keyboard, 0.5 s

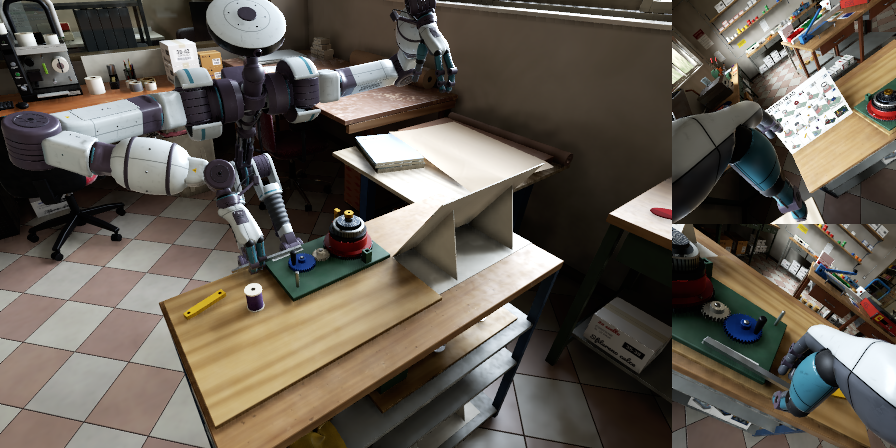R -234 700 848, 0 100 0, 53 0 -85, 31, tips 22 32 153, 30 82 155, 6 84 154. L 306 322 1307, 0 100 0, -49 0 87, 119, tips 21 14 152, 30 -130 154, 6 -130 154. Base. Camera 746, 0 56 83, 100 0 0

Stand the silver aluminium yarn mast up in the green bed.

R> f2 x10 thumb 0 1 1 index 0 -2 1 middle 0 -5 1
